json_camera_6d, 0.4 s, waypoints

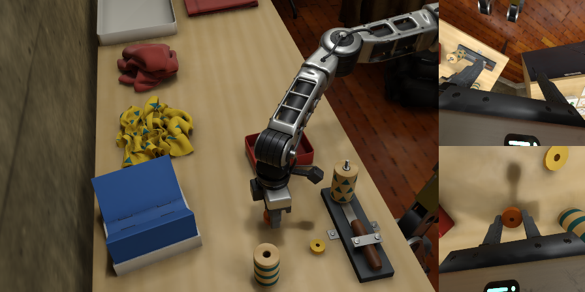R 116 150 985, 7 70 71, 16 69 -70, 39. L 485 0 647, 7 70 71, 47 60 -65, 110. Base. Camera 846, -7 -70 -71
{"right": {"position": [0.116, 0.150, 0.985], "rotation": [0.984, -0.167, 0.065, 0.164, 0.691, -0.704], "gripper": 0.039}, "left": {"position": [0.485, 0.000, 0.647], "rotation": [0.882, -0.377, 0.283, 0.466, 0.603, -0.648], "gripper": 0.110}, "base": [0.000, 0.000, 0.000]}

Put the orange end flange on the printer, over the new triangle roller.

{"right": {"position": [0.161, 0.041, 0.899], "rotation": [0.982, -0.171, 0.074, 0.173, 0.689, -0.704], "gripper": 0.000}, "left": {"position": [0.486, 0.000, 0.647], "rotation": [0.882, -0.377, 0.283, 0.466, 0.603, -0.648], "gripper": 0.110}, "base": [0.000, 0.000, 0.000]}
